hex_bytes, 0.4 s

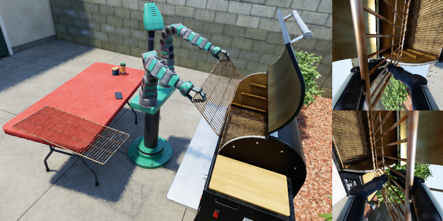R 262 654 1103, 86 37 -34, 34 -93 -16, 2, tips 0 -7 143, 12 12 147, -12 11 147. L 567 648 1787, 87 37 -32, -34 93 16, 2, tips 0 8 143, 12 -10 147, -12 -11 147. Camera 1974, 4 56 83, 100 -8 0

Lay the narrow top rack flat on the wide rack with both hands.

52269D48C839726866FFF800800800800800800800800800B1284C7517C195485EFFF800800800800800800800800800
